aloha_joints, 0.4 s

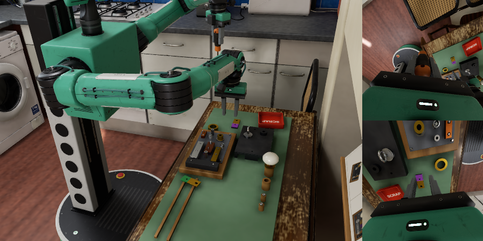R joints 97 7 -97 89 97 -83 -11, 546 86 837, 0 1 -100, -100 -4 0, 34. L joints 129 73 -101 121 113 -106 104, 422 367 1022, 1 -1 -100, 81 -59 1, 31. Torso joints 479. Base. Camera 786 -1012 1469, -32 80 -51, 94 35 -5
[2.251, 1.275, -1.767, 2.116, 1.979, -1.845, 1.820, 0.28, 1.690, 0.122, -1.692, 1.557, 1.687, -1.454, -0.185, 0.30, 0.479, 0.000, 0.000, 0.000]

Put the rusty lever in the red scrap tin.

[2.252, 1.277, -1.767, 2.116, 1.978, -1.846, 1.819, 0.00, 1.720, 0.360, -1.708, 1.795, 1.688, -1.450, -0.189, 0.29, 0.479, 0.000, 0.000, 0.000]
